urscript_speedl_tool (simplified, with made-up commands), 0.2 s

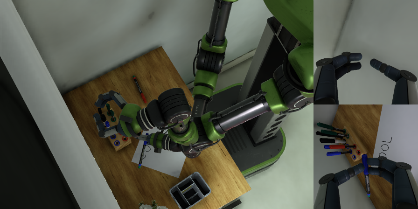R -63 1828 552, -48 82 30, 85 52 -7, 5, tips 0 -11 128, 12 11 130, -12 11 130. L -184 1254 466, -88 27 38, -30 30 -91, 17, tips 0 18 130, 12 -16 131, -12 -16 131. Base. Camera 1962, -1 93 36, 100 1 0

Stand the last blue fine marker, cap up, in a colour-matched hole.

right: speedl(in_tool([0.021, -0.152, 0.011, 0.64, 0.51, -1.02]), a=5)
right: rq_move(255)
right: set_thumb([0.000, 0.000, 0.000])
right: set_index([0.000, 0.000, 0.000])
right: set_middle([0.000, 0.000, 0.000])
left: speedl(in_tool([0.000, 0.000, 0.000, 0.00, 0.00, 0.00]), a=5)
left: rq_move(221)
left: set_thumb([0.000, 0.000, 0.000])
left: set_index([0.000, 0.000, 0.000])
left: set_middle([0.000, 0.000, 0.000])
set_base([0.000, 0.000, 0.00])
